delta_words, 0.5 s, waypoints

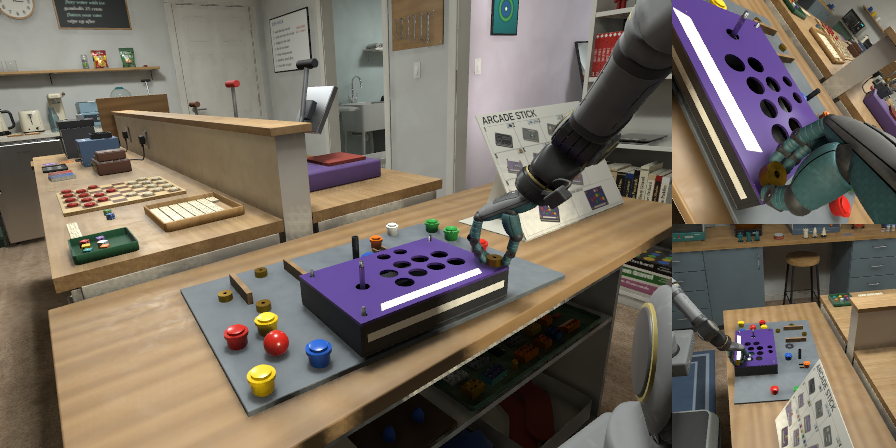R 232 278 625, 1 100 0, -78 1 63, 19, tips 11 22 104, 20 54 105, 5 54 104. Base. Camera 358, -2 31 95, 100 6 0

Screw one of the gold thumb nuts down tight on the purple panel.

R up 1 near 1 cw 47 close 16t504511498i499494499m500498500 B500500500
